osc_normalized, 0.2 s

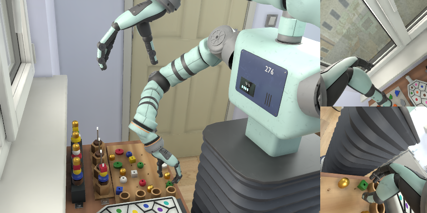R 281 -98 55, 0 0 -100, -68 74 0, 36, tips 13 15 104, 20 64 105, 6 63 105. L 482 83 530, 0 0 -100, -100 0 0, 81, tips 13 10 103, 18 -89 104, 3 -90 105. Base. Camera 637 590 705, -36 -82 -45, -93 37 8

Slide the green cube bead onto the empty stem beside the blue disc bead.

[-0.050, 0.015, 0.000, 0.004, -0.001, 0.036, 0.10, 0.000, 0.000, 0.000, 0.000, 0.000, 0.000, 0.000, 0.000, 0.000, 0.000, 0.000, 0.000, 0.000, 0.000, 0.000, -1.00, 0.000, 0.000, 0.000, 0.000, 0.000, 0.000, 0.000, 0.000, 0.000, 0.000, 0.000, 0.000]
